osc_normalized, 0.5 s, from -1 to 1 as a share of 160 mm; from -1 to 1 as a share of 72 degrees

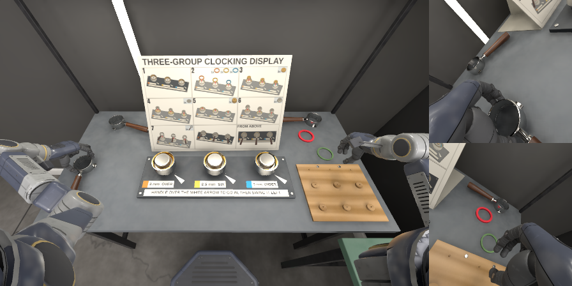R 454 -460 121, -1 0 -100, 98 -17 -1, 26, tips 15 26 125, 24 68 126, 6 67 126, -10 40 66, -21 39 60. L 484 534 25, 0 0 -100, -91 42 0, 60, tips 15 -9 125, 24 -84 126, 6 -83 125, -10 -41 58, -21 -41 53. Base. Head 0 53. Camera 108 0 659, 60 0 -80, 0 -100 0

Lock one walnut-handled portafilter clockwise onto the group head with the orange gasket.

[0.000, 0.002, 0.001, 0.000, 0.000, 0.000, 0.45, 0.000, 0.000, 0.000, 0.000, 0.000, 0.000, 0.000, 0.000, 0.000, 0.000, 0.000, 0.000, 0.000, 0.000, 0.000, -0.003, -0.003, 0.318, 0.000, 0.000, 0.000, 0.07, 0.000, 0.000, 0.000, 0.000, 0.000, 0.000, 0.000, 0.000, 0.000, -0.004, -0.015, -0.011, -0.002, -0.005, -0.011, 0.000, 0.000, 0.000, 0.000, 0.000]
